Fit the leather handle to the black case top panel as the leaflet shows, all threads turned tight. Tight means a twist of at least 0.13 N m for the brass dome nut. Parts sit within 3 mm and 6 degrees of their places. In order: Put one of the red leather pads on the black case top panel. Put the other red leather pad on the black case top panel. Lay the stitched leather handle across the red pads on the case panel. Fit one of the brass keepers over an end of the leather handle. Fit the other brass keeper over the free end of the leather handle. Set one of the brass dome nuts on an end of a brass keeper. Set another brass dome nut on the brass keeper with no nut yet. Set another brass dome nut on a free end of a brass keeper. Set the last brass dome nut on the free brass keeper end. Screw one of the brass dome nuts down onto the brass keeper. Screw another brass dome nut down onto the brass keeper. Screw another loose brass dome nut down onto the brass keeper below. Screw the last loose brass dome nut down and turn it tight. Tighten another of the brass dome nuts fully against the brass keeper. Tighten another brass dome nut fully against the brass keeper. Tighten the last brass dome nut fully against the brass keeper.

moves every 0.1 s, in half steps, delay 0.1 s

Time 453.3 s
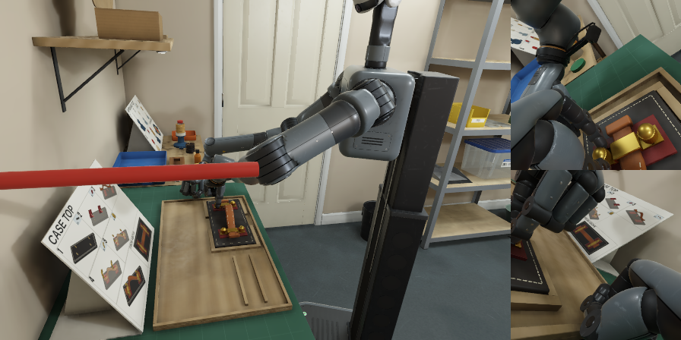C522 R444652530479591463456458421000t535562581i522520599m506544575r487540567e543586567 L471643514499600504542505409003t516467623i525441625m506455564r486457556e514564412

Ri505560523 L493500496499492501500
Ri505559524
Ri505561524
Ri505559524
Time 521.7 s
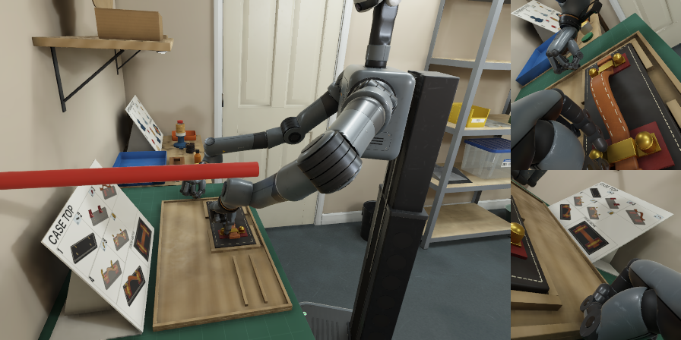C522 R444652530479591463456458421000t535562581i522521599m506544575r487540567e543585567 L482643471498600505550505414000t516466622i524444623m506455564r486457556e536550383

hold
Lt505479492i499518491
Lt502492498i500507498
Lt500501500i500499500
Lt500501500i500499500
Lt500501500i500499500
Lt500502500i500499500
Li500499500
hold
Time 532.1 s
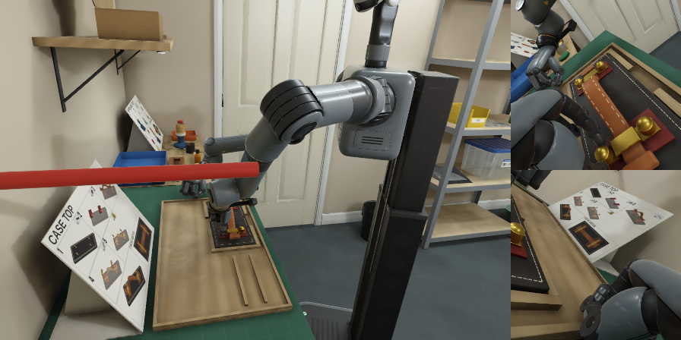C522 R444652530479591463456458421000t535562582i522521599m506544575r487540567e543585567 L480642470499600505525505403007t515469622i525437624m506455564r486457556e519530395

Lt503496500i500504499m500501510r500502509
L503502506500496500500t503490498i499510497m500500504r500501504
L503502506500486500500t502486496i499514495m500500497r500500497
L504500501500478500500t502488497i499508498m500500497r500500497
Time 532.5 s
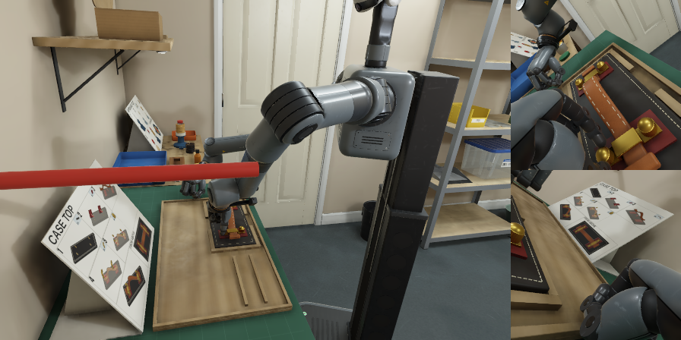C522 R444652530479591463456458421000t535562582i522521599m506544575r487540567e543586567 L480643471499600504528504404005t516469623i525440623m506456571r487459564e524536390

L503500500501472501500t503490498i500505499m500500497r500500497
L501502501501470501500t504494499i500503499m500500497r500500497
L501502501501470501500t504496500i500501500m500500497
L501502501500470500500t504498500i500499500m500500497r500499498
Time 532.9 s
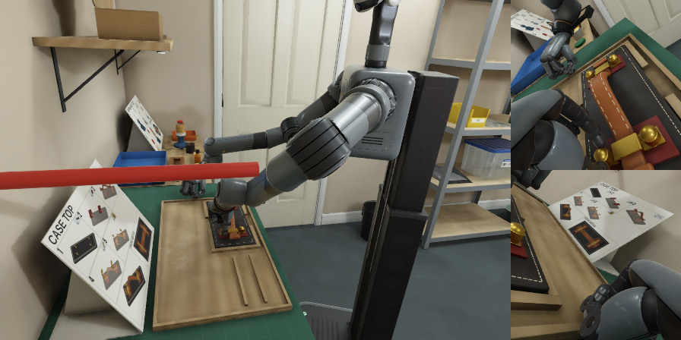C522 R444652530479591463456458421000t535562582i522521599m506544575r487540567e543585567 L481642470498600504547505412004t515468623i525439624m506456567r487459559e535548384

L500502503500470500500t503499500m500499499r500499500
L500502503501470501500t502499500i500499500m500500501r500499501
L500502503501482501500t500499500i500498501m500500503r500500503
Lt500500499m500501504r500501503
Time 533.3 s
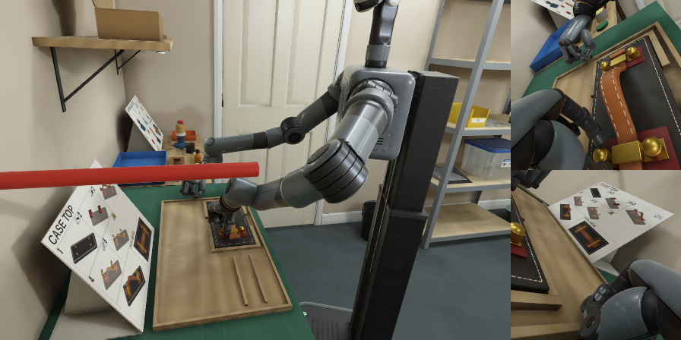C522 R444652530479591463456458421000t535562582i522521599m506544575r487540567e543585567 L481643470497600504565505424007t517470623i525438624m506456566r487458559e541556383

Lt500499500i500500501m500500504r500501503
Lt500502500i500499500m500500506r500501505
L499500499m500500505r500500505
L497500497
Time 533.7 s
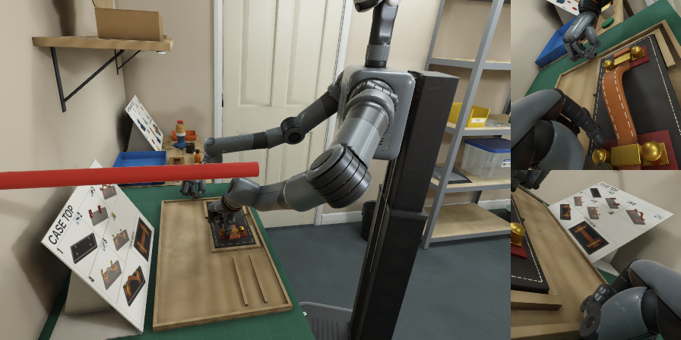C522 R444652530479591463456458421000t535562582i522521599m506544575r487540567e543585567 L481643470497600504565505424009t516471623i525436625m506456573r487460564e541556383

hold
hold
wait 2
L497502497
hold
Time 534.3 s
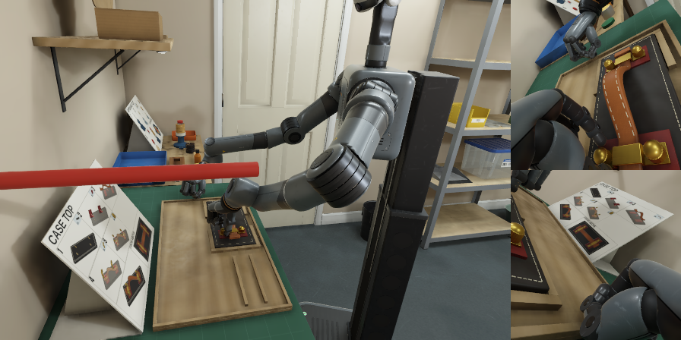C522 R444652530479591463456458421000t535562582i522521599m506544575r487540567e543585567 L480643470497600504565505424010t516472623i525435625m506456574r487459567e541556383

L497500497
hold
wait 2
Lt500495500i499504500
hold
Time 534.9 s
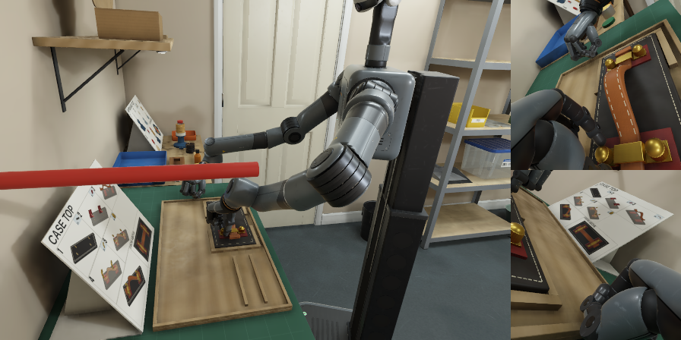C522 R444652530479591463456458421000t535562582i522521599m506544575r487540567e543585567 L480643470497600504565505424010t516472623i525436625m506456574r487459567e541556383

Li499505500
Lt501496499i500505498
Lt502484495i499516494m500500498r500500498
L500502500t503474490i498525488m500500497r500500497
Lt504471488i498528486m500500497
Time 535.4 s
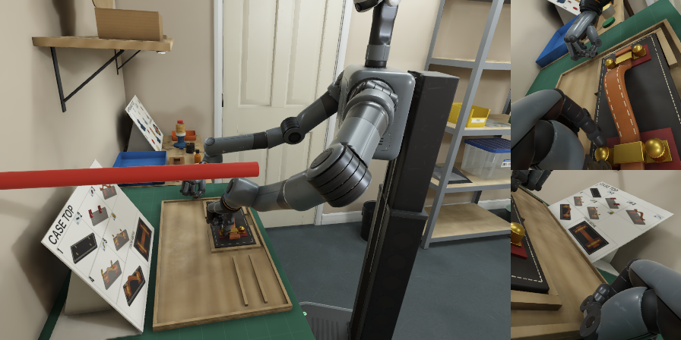C522 R444652530479591463456458421000t535562582i522521599m506544575r487540567e543585567 L480643470497600504565505424003t515467623i525440624m506456573r487459565e541556383

Li497528486m500500497r500500497
Lm500500497r500500497
Li498528486m500500497
Lt509474489m500500497r500500497
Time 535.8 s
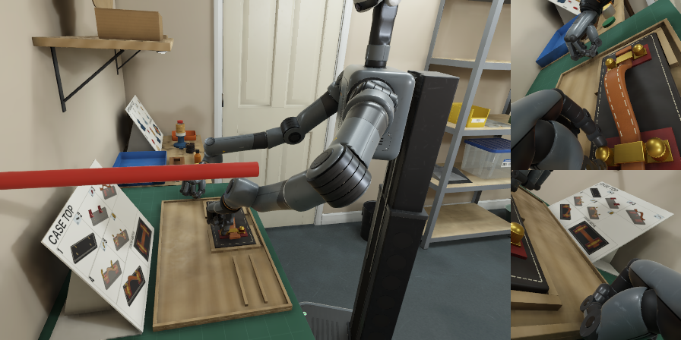C522 R444652530479591463456458421000t535562582i522521599m506544575r487540567e543586567 L480643470497600504565505424000t513465622i525440624m506456569r487459561e541556383

hold
Lm500500497r500499497
hold
hold
L501500501500516500500t509474489m500499498r500499498
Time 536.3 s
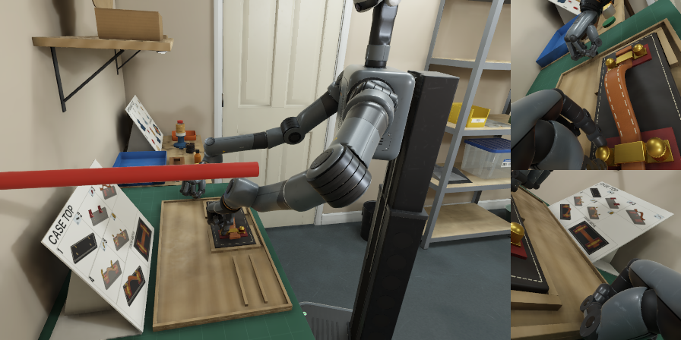C522 R444652530479591463456458421000t535562582i522521599m506544575r487540567e543586567 L480643470497600504565505424001t513465622i525440624m506456565r487458558e541556383

L503500503500528500500
L501500501500520500500
hold
hold
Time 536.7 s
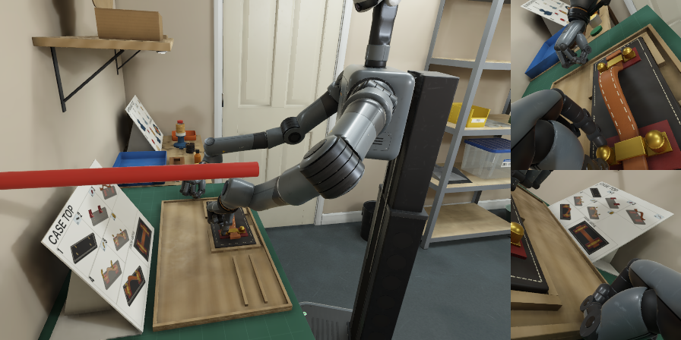C522 R444652530479591463456458421000t535562582i522521599m506544575r487540567e543586567 L480643470496600504555505417002t515466623i525440624m506455564r486458556e538551383

L503500503501510499500
L503500503501518499500
L501500501499514499500
hold
